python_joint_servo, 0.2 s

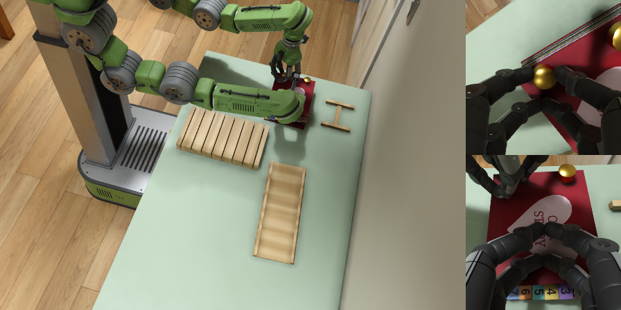R joints -1 23 58 17 82 -113 44, 633 -8 73, 3 71 -71, 100 -3 1, 0, tips 19 -5 146, 18 8 146, -18 5 145, -18 -7 145. L joints -10 20 50 46 73 -159 -131, 584 94 63, -2 -4 -100, 84 -54 0, 18, tips 20 17 147, 18 -17 146, -18 -6 146, -18 5 146. Torso joints 589. Base. Camera 627 -961 1219, -9 51 -85, 96 26 6
right.servo_j([-0.022, 0.399, 1.004, 0.298, 1.434, -1.974, 0.767])
right.gripper.move(0.000)
right.move_thumb(0.019, -0.005, 0.146)
right.move_index(0.018, 0.008, 0.146)
right.move_middle(-0.018, 0.005, 0.145)
right.move_ring(-0.018, -0.007, 0.145)
left.servo_j([-0.181, 0.348, 0.872, 0.805, 1.275, -2.781, -2.283])
left.gripper.move(0.018)
left.move_thumb(0.020, 0.017, 0.147)
left.move_index(0.018, -0.017, 0.146)
left.move_middle(-0.018, -0.006, 0.146)
left.move_ring(-0.018, 0.005, 0.146)
torso.move(0.589)
base.move(0.000, 0.000, 0.000)

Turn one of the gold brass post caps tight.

right.servo_j([-0.023, 0.400, 0.975, 0.295, 1.425, -1.959, 0.748])
right.move_thumb(0.019, -0.002, 0.145)
right.move_index(0.018, 0.005, 0.144)
right.move_middle(-0.018, 0.002, 0.145)
right.move_ring(-0.018, -0.003, 0.145)
left.servo_j([-0.180, 0.355, 0.867, 0.802, 1.273, -2.779, -2.284])
left.gripper.move(0.003)
left.move_thumb(0.018, 0.004, 0.141)
left.move_index(0.020, -0.001, 0.140)
left.move_middle(-0.018, 0.011, 0.137)
left.move_ring(-0.018, -0.013, 0.136)
torso.move(0.588)
